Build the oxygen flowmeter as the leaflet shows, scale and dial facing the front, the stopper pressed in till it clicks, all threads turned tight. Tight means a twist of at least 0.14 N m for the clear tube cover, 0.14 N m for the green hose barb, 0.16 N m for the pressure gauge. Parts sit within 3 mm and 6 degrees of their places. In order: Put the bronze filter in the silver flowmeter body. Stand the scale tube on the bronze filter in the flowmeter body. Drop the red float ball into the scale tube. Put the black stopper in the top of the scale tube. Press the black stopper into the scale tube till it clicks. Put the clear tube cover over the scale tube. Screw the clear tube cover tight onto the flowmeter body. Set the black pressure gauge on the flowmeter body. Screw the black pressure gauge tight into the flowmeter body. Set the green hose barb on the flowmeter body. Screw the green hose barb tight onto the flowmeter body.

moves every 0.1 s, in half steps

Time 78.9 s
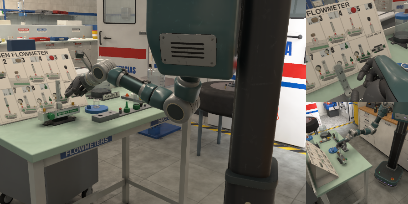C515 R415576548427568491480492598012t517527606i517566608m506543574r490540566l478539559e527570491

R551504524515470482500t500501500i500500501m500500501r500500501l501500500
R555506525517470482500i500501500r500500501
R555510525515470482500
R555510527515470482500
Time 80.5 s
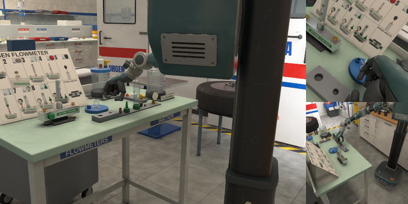C515 R458588570483598490410489542011t517528606i518566607m506543575r490540566l479539559e559529526

R536508516517470482500
R529504510517470482500
R521502507515472482500
R512500502510482487500
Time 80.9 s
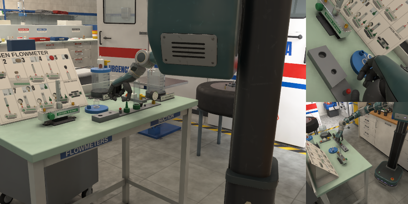C515 R464589573497600499403497522011t517528606i518566607m506543575r490540566l479539559e558527528

hold
hold
hold
hold
R501518496
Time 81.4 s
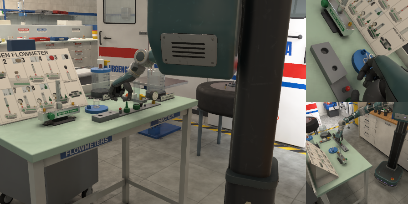C515 R465589574499600501402499519011t517528606i518566607m506543575r490540566l479539559e558526528

R501536496
R501544496
R500534498
R501526496
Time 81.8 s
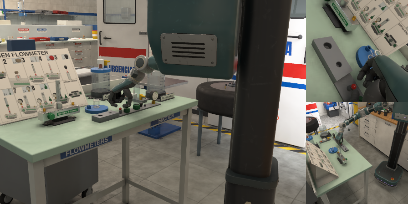C515 R465597574499600501402499520011t517528606i518566607m506543575r490540566l479539559e556531526

R501520496
hold
R502504498
hold
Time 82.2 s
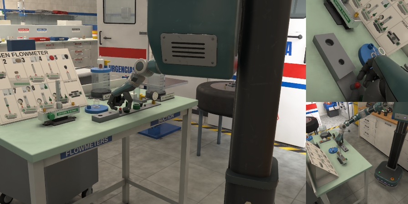C515 R465600574499600501402499520011t517528606i518566607m506543575r490540566l479539559e555533525

hold
hold
hold
R501496496
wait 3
Rt500503500i500498500
Rt500505500i500496500
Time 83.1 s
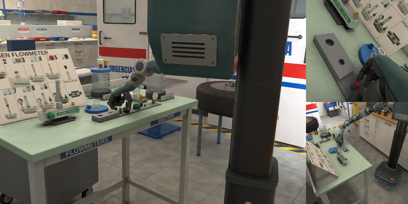C515 R465600574499600501402499520010t517529606i518565607m506543575r490540566l479539559e555533525

Ri500496501
Ri500495500
Ri501495500
Rt501501500i501495500
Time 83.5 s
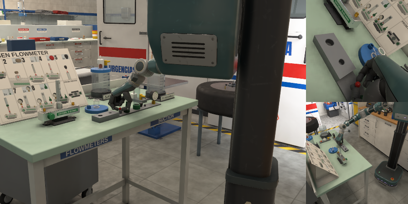C515 R465600574499600501402499520003t517533606i518560608m506543575r490540566l479539559e555533525

Rt501502500i501495500
Rt500499500i500499500
Rt500501498i500498498m500500498r500500498l500500499
Rt500502498m500500497r500500497l500500497
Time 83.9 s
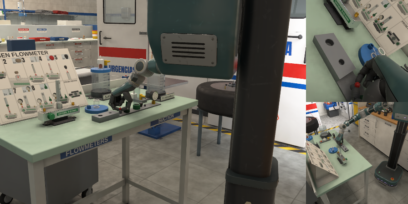C515 R465600574499600501402499520002t517533606i519558608m506543574r490540566l479539559e555533525

R501496496t500504498i500497498m500500497
R501488496m500500497r500500497l500500498
R501478496500502502500m500500497r500500497l500500498
R491466493500506502500t500502499m500500497l500500498
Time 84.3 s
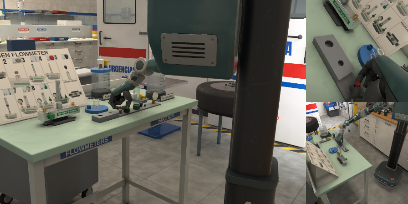C515 R465598574499600501402499520001t517534606i518557607m506543570r490540562l479540556e556532526

R480456487500512500500m500500497r500501498l500501498
R457442477500516500500
R438434468500516500500
R425432462500516500500
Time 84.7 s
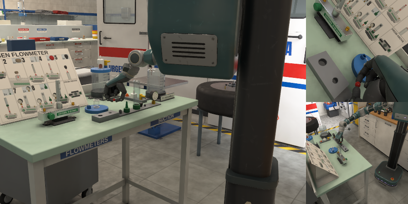C515 R457588570498600500404498529001t517534606i518557607m506543567r490541560l478541554e554528528

R420434457500516500500
R418438457500516500500
R418440457500516500500
R416442457500516500500
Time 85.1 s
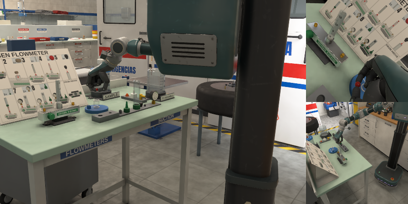C515 R441575562499600500408499540001t517534606i518557607m506543567r490541560l478541554e543532529

R414442454502516500500
R414446454502516500500
R414448454500516500500
R414454456500516500500
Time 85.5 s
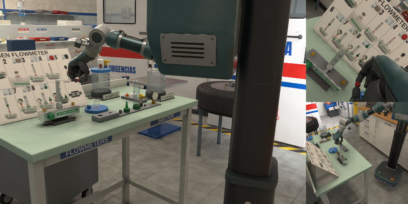C515 R423565553499600500414499550001t517534606i518557607m506543567r490541560l478541554e524536527

R418460457500516500500
R433476463500516500500
R452490472502516500500
R476500484
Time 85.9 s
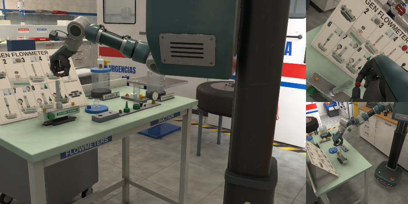C515 R409560547499600500420499560001t517534606i518557607m506543567r490541560l478541554e508536522

R493500493
hold
R503498496500500502500
hold
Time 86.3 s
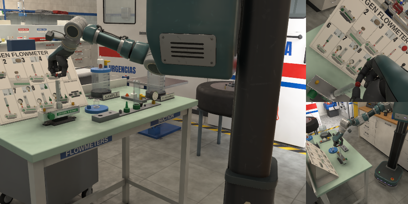C515 R408560546498600500421498561001t517534606i518557607m506543567r490541560l478541554e507537522

hold
R502510498
R503520496498500498500
R503518496
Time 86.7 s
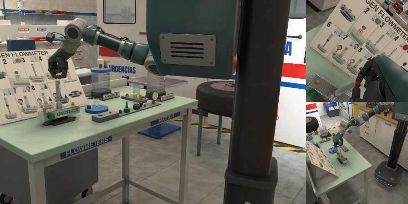C515 R408562546499600500421499561001t517534606i518557607m506543567r490541560l478541554e507537521

R501506496500500500500
hold
hold
Rt500501500m500501499r500501499
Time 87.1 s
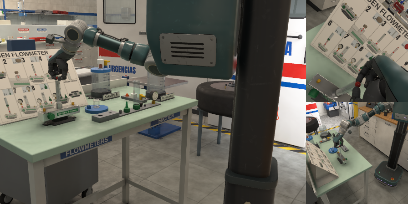C515 R408563546498600500421499561001t517534606i519557607m506543567r490541560l478541554e507538521

Ri500499500m500500499r500500499
Rt500499500i500501500m500499500r500499500
Rt500499500m500499501r500499501
Rt500498500i500502500
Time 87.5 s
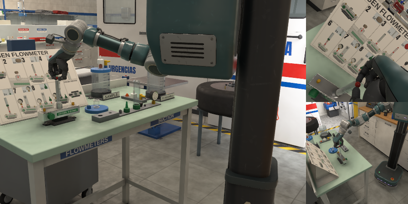C515 R408563546499600500421499561002t517533606i519558607m506543567r490541560l478541554e507538521

Rt500497500i500503500
Rt500495499i499505500
Rt500497500
Rt500499500i499504501
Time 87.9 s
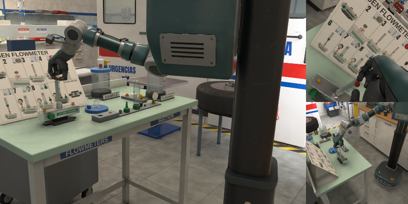C515 R408563546499600500421499561009t517529605i518562607m506543567r490541560l478541554e507538521

hold
Rt500501500
hold
hold
Ri500500501
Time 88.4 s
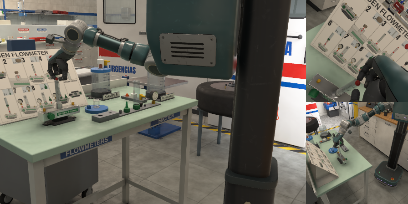C515 R408563546499600500421499561008t517530606i518564607m506543567r490541560l478541554e507538521

R502496498t500497500i499504501m500500502r500500501l500500501
R502486498t500496500i499506501m500500504r500500502l500499503
R506476503i499507501m500501505r500501503l500499504
R521474521i500503500m500501504r500501503l501499503
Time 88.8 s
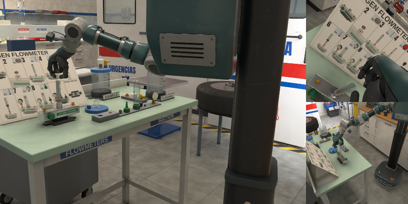C515 R408560547499600500421499561016t517526606i517570608m506543572r490541563l478540557e507537522

R542480545t500499501i500499500r500500502l501499502
R563488564m500500502r500500502
R576492572l500500501
R584498574r500499501
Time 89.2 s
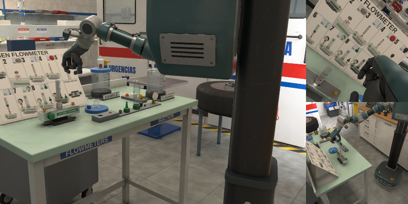C515 R421558560499600500421499561016t517525607i517569608m506544574r490541565l479539559e517534526

R586500574r500499501l500500501
R586502572
R586502572500498500500
R586504570e569468515
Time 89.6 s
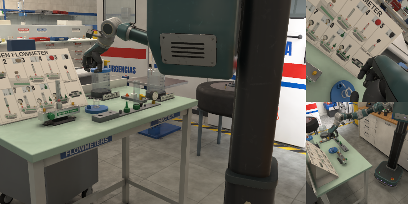C515 R438558575499600500420499560016t517525607i517569608m506544574r491540566l479539560e532530530

R586506570
R586510570
R589514568
R589516566
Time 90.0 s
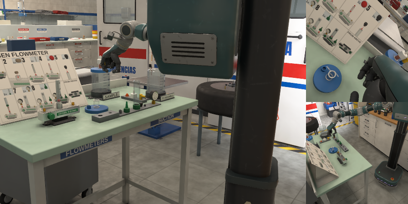C515 R456561590499600500420499560016t517525607i517569608m506544574r491540566l479539560e544524532

R589518564
R590524562
R590530560502498500500
R589540554
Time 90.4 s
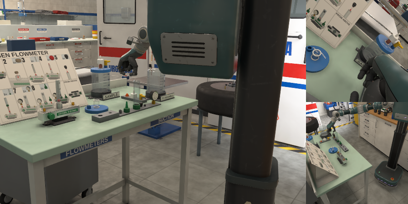C515 R473566603498600501419498559016t517525607i517569608m506544574r491540566l479539560e553520532

R586548548
R576566530
R563580512
R536584487
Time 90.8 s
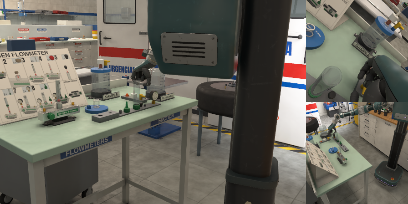C515 R487580609498600501419498559016t517525607i517569608m506544574r491540566l479539560e556524529

R512574472
R497554465
R494534473
R496514485
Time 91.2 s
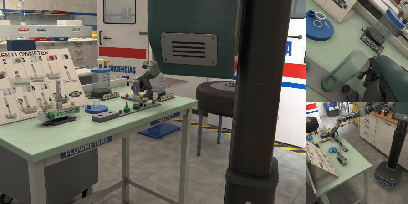C515 R487591604499600501419498559016t517525607i517569608m506544574r491540566l479539560e558529526

R499504492500498500500
hold
R501496496
hold
R501508496
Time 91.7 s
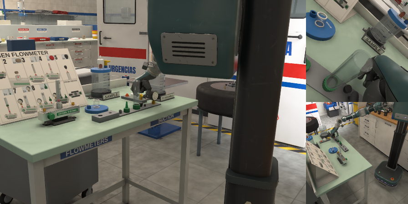C515 R487591604499600501419498558016t517525607i517569608m506544574r491540566l479539560e558530526

R501526496
R501538494
R501536496
R503530496
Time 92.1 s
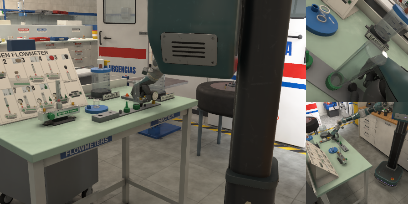C515 R487598604499600501419498559016t517525607i517569608m506544574r491540566l479539560e555533525

R503522496
R503516496
R501506496
hold
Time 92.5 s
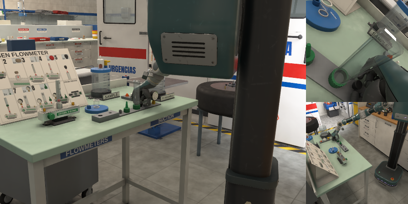C515 R487602604499600501419498559016t517525607i517569608m506544574r491540566l479539560e554535524

hold
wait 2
Rt500503500i500497500
Rt500505500i501495500
Ri501495500
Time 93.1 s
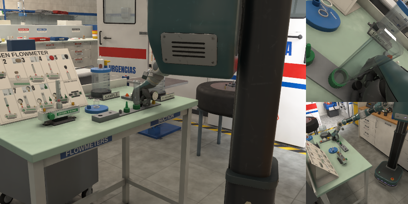C515 R487602604499600501419498559012t517528607i517566608m506543574r491540566l479539560e554535524

Ri501495500
Rt500502500i500495500
Ri500495500
Rt500498499i500499499
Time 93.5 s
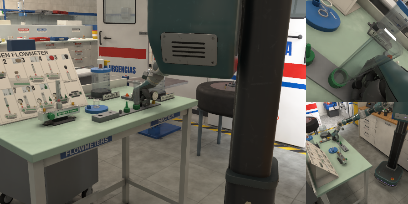C515 R487601604499600501419498559007t517530607i518561609m506543574r491540566l479539560e554535524

Rt500501498i500498498m500500499r500500499l500500499
Rt501504497i501496497m500500497r500500497l501500497
R501488496t501504498
R500478498t501504499i501495499m500500497r500500497l501501497
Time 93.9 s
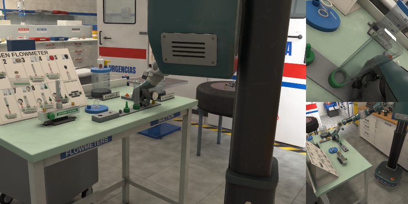C515 R487601604499600501419498559005t518532605i518560607m507544572r491540563l479539557e554535524

R498468512502502498500t500503500m500500497r500500497l501500497
R492462527i501495498m500500497
R474444538500504500500m500500497r499500497l500500498
R454430537500504500500
